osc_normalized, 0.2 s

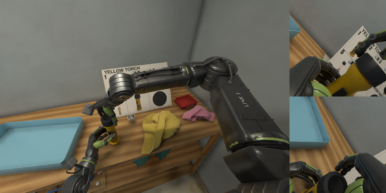R 465 -12 177, 0 0 -100, 88 48 0, 73, tips 16 3 124, 24 91 125, 6 91 125, -9 40 60, -21 39 54. L 460 -7 93, 36 -93 0, -93 -36 0, 34, tips 15 -25 124, 22 -74 125, 4 -74 125, -12 -74 122, -28 -71 109. Base. Head -22 38. Camera 101 -33 552, 73 -29 -62, -37 -93 0

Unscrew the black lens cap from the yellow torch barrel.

[-0.003, -0.001, 0.002, 0.004, 0.004, -0.637, -0.47, -0.007, 0.033, 0.002, 0.001, -0.040, 0.002, 0.006, -0.034, 0.003, -0.003, 0.002, 0.016, -0.001, 0.002, 0.010, 0.000, -0.002, 0.000, 0.000, 0.000, 0.000, 0.60, 0.000, 0.000, 0.000, 0.000, 0.000, 0.000, 0.000, 0.000, 0.000, 0.000, 0.000, 0.000, 0.000, 0.000, 0.000, 0.000, 0.000, 0.000, 0.000, 0.000]
